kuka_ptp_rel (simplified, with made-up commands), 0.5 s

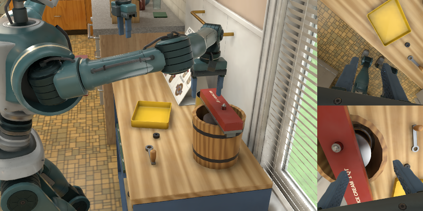R joints 105 26 -108 70 -73 84 -33, 567 -163 261, 0 1 -100, -96 28 1, 78. L joints 138 46 -125 101 -59 88 -124, 439 245 380, 1 0 -100, 20 -98 0, 40. Torso joints 412. Base. Camera -88 -1065 786, 41 79 -46, 89 -46 1

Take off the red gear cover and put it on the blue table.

R: PTP_REL {A1 -1.28, A2 -4.58, A3 0.31, A4 -15.11, A5 1.03, A6 3.17, A7 -9.90}
